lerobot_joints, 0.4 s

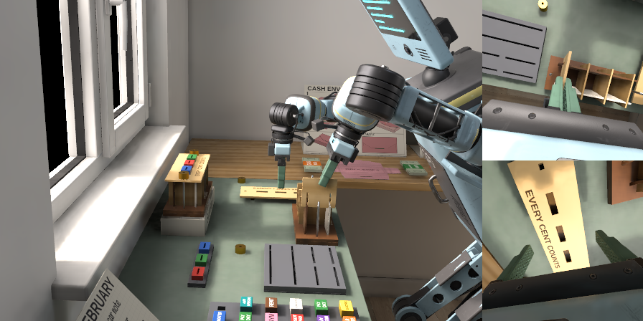R joints 106 46 -76 104 -100 95 -123, 517 -238 68, 0 0 -100, 2 100 0, 110. L joints 148 26 -106 132 -97 77 106, 417 80 167, 38 1 -92, 1 -100 -1, 3. Torso joints 344. Base. Camera 572 1526 634, 4 -96 -28, -100 -5 2
{"right_j1.pos": 105.7, "right_j2.pos": 46.4, "right_j3.pos": -76.1, "right_j4.pos": 103.5, "right_j5.pos": -100.1, "right_j6.pos": 94.9, "right_j7.pos": -123.4, "right_grip.pos": 100, "left_j1.pos": 148.0, "left_j2.pos": 26.1, "left_j3.pos": -106.4, "left_j4.pos": 131.6, "left_j5.pos": -96.8, "left_j6.pos": 77.2, "left_j7.pos": 105.8, "left_grip.pos": 2, "t1.pos": 344.5, "forward.pos": 0.0, "left.pos": 0.0, "turn_left.pos": 0.0}

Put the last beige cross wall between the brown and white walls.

{"right_j1.pos": 105.7, "right_j2.pos": 46.4, "right_j3.pos": -76.1, "right_j4.pos": 103.5, "right_j5.pos": -100.1, "right_j6.pos": 94.9, "right_j7.pos": -123.4, "right_grip.pos": 100, "left_j1.pos": 146.7, "left_j2.pos": 25.9, "left_j3.pos": -107.4, "left_j4.pos": 131.9, "left_j5.pos": -98.7, "left_j6.pos": 76.9, "left_j7.pos": 106.8, "left_grip.pos": 0, "t1.pos": 344.5, "forward.pos": -0.1, "left.pos": 0.1, "turn_left.pos": 0.0}
